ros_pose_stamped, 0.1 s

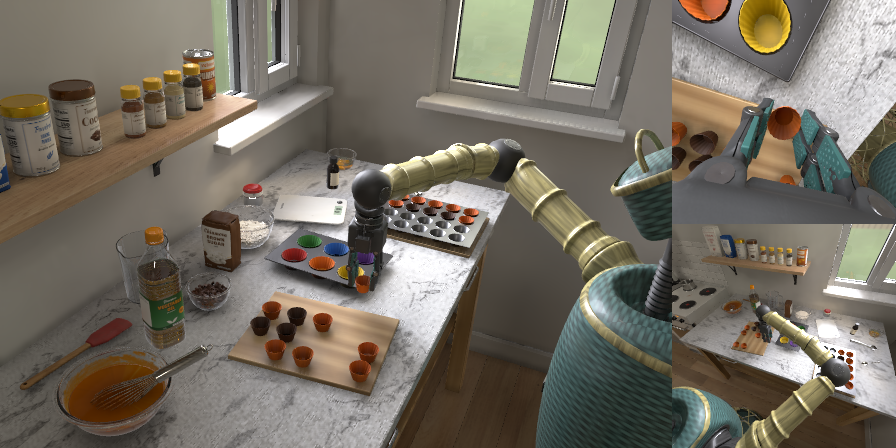R 649 30 98, 1 0 -100, -95 -31 -1, 38. Base. Camera 19 1096 913, 49 -73 -48, -82 -57 4
pose: {position: {x: 0.6491, y: 0.0300, z: 0.0983}, orientation: {x: -0.810, y: 0.586, z: -0.003, w: 0.005}}
gripper: {position: 0.0378}
base: {forward: 0.0000, left: 0.0000, turn_left: 0.000}

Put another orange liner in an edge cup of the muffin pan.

pose: {position: {x: 0.6439, y: -0.0359, z: 0.0981}, orientation: {x: -0.813, y: 0.583, z: -0.006, w: 0.002}}
gripper: {position: 0.0369}
base: {forward: 0.0001, left: 0.0000, turn_left: -0.001}
